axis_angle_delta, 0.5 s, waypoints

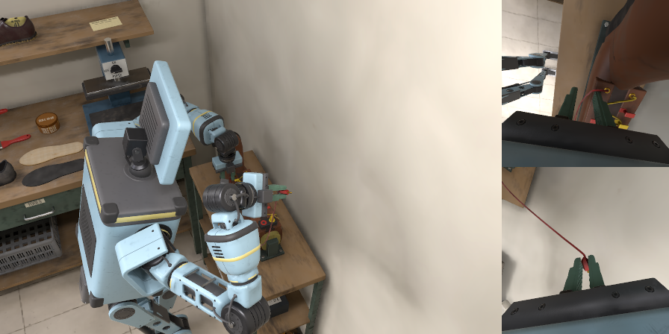R 388 -319 631, 86 18 -48, 28 61 74, 12. L 413 191 155, -1 0 -100, 100 -1 -1, 30. Base. Camera -12 -1066 1617, 27 64 -73, 92 -38 0

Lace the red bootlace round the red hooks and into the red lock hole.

right position: 0.8 -0.7 11.5; rotation: -0.26 -0.97 -0.01 20.8; gripper: 0.0
left position: 0.0 0.0 0.0
base: 0.0 0.0 0.0
